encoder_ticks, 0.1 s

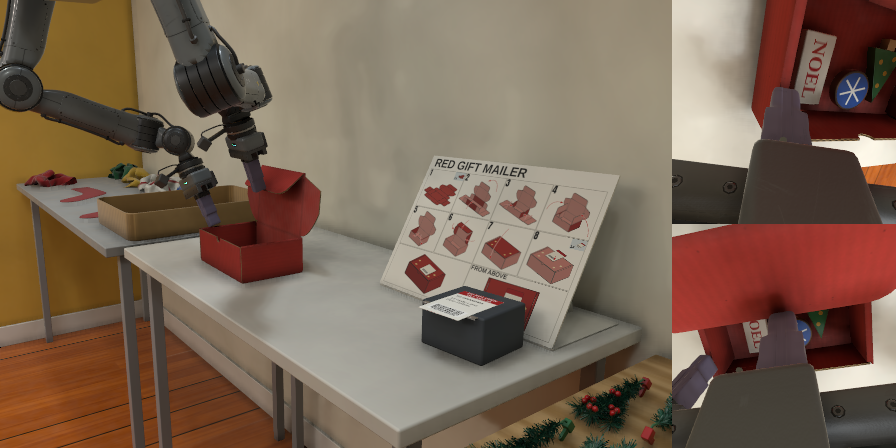R joints 14 16 -52 98 -48 -80 102, 375 -21 192, 30 0 -96, -2 -100 0, 0. L joints -23 0 -6 97 -26 -55 31, 317 110 95, 25 -31 -92, -1 -95 32, 0. Torso joints 752. Base. Camera -269 -1239 392, 57 80 -21, 82 -58 0
2209,2226,1459,3160,1500,1133,3206,0,1791,2051,1979,3152,1756,1422,2398,0,752,0,0,2048

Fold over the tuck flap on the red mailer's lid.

2242,2229,1439,3122,1505,1168,3215,0,1793,2055,1970,3141,1773,1431,2392,0,751,0,0,2048
